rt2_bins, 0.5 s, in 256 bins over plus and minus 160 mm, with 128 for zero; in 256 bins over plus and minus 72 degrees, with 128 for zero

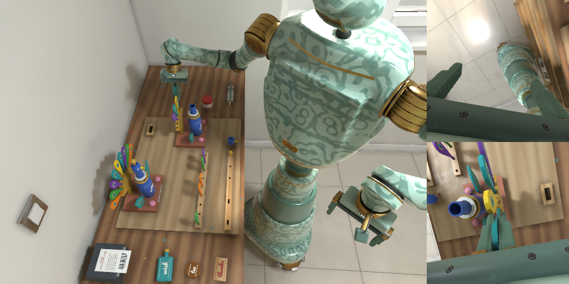R 208 -547 239, 25 23 -94, 66 -75 0, 6. L 291 288 387, 0 0 -100, 0 -100 0, 110. Base. Camera 709 253 1126, -39 -45 -80, -71 70 -5

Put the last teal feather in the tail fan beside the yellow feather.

0 129 129 121 128 128 127 241 128 128 128 128 128 128 0 128 128 128
